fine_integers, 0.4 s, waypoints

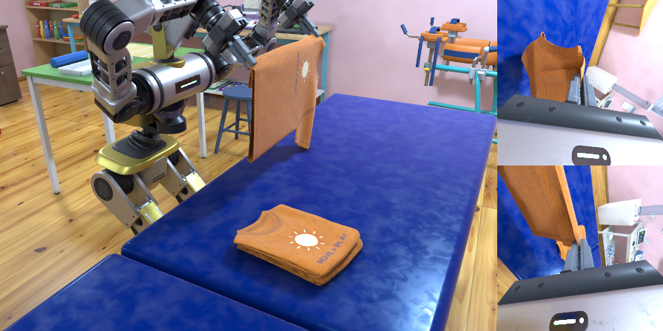R 362 -72 362, 71 2 -70, 70 1 71, 4. L 350 366 362, 71 1 -70, 70 2 71, 4. Base. Camera 922 -1038 615, -46 78 -43, 87 50 -1
36204,-7241,36224,17420,17775,7451,428,35016,36568,36223,17319,17836,7333,403,0,0,0

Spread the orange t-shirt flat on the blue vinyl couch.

40427,-7064,34305,17302,17673,7534,499,39256,36649,34283,17234,17748,7443,493,-24,7,2
